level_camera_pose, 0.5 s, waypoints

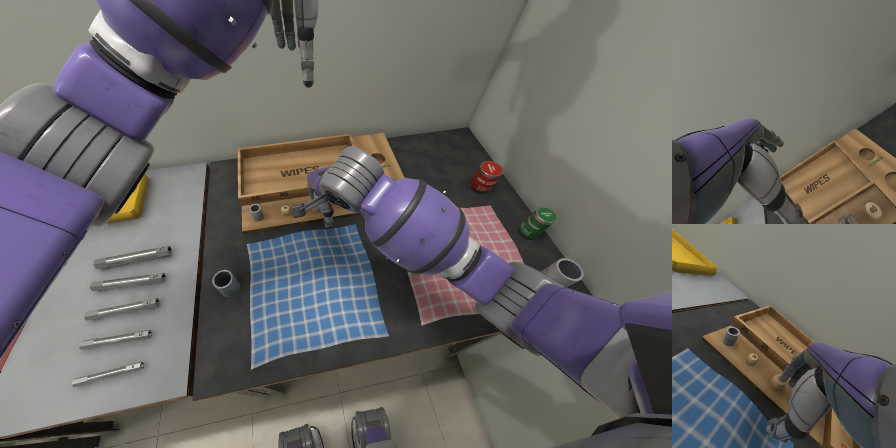R -29 477 357, -1 100 0, -35 -1 94, 55, tips 14 12 124, 20 82 125, 3 82 125, -12 82 122. L -51 209 447, 0 100 0, 20 0 -98, 96, tips 15 12 123, 21 -106 124, 4 -106 125, -13 -107 122. Base. Head -11 56. Camera 557, 0 83 56, 100 0 0
R493619339499600500465499594055t500500500i500500500m500500500r500500500 L487552362500600500520500402096t500500500i500500500m500500500r500500500 B500500500 E500500

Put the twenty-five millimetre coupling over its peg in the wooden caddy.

R524621334500600500478500598055
